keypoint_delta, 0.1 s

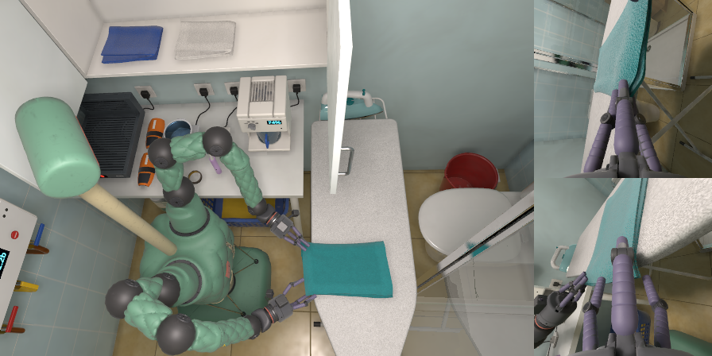R -24 1406 214, 82 26 51, 43 33 -84, 72. L -26 1404 379, 74 25 -62, -62 62 -48, 10. Camera 2297, -11 89 43, 99 12 0

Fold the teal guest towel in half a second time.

R500498500517514466483488533 L500501500504494504493506495
